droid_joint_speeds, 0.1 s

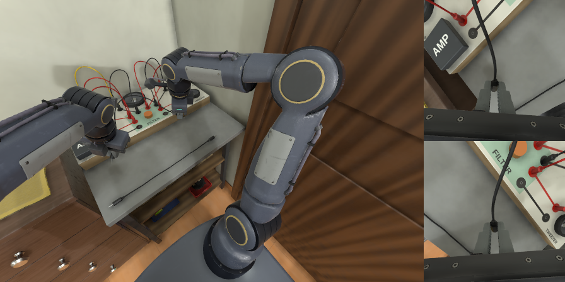R joints 5 12 14 95 -29 63 -42, 489 -254 117, 28 -2 -96, 81 -53 25, 11. L joints -44 30 -4 88 -33 69 7, 465 7 115, 31 12 -94, -65 -70 -30, 11. Torso joints 298. Base. Camera 32 -48 547, 50 -39 -77, -62 -79 0

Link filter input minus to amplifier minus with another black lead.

[0.00, 0.08, 0.04, 0.12, 0.44, -0.86, 0.60, 1.00, -0.01, -0.10, -0.26, 0.26, -0.27, -0.99, 0.92, 1.00, 0.000, 0.000, 0.000, 0.00]
